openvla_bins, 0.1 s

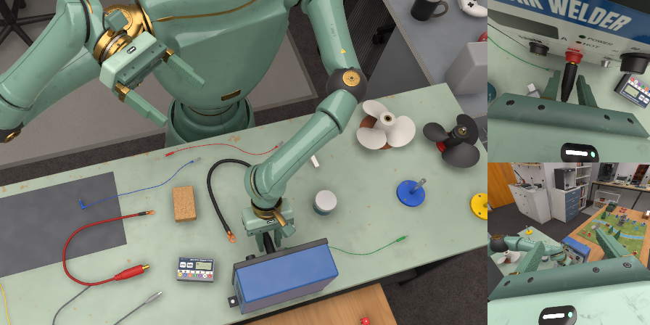R -107 -104 749, 78 62 2, -49 64 -59, 99. L 61 197 1092, 7 75 65, -96 24 -16, 32. Camera 1129, 5 -44 -90

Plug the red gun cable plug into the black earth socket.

122 138 135 129 120 126 221 127 123 124 128 128 128 74
